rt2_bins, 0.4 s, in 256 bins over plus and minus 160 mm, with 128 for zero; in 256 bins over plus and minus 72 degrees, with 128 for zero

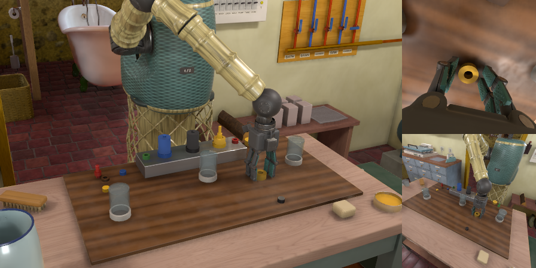R 783 68 34, 0 0 -100, -10 100 0, 55. Camera 1878 -522 731, -85 30 -42, 32 95 3

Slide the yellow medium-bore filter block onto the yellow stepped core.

0 127 128 128 128 128 128 180
